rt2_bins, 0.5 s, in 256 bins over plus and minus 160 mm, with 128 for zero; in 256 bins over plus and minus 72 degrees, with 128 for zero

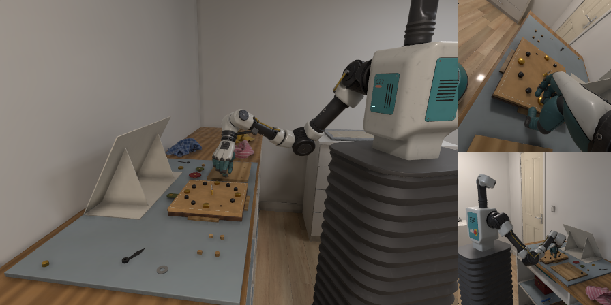R 466 -291 67, 0 0 -100, 48 88 0, 14, tips 18 27 107, 17 67 108, 6 43 74, -10 40 66, -22 40 59. Base. Camera 635 620 434, -18 -94 -28, -98 19 0

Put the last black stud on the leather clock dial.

0 118 18 128 128 128 97 219 128 128 128 128 128 128 128 128 128 128 128 128 128 128 128 128 128 128
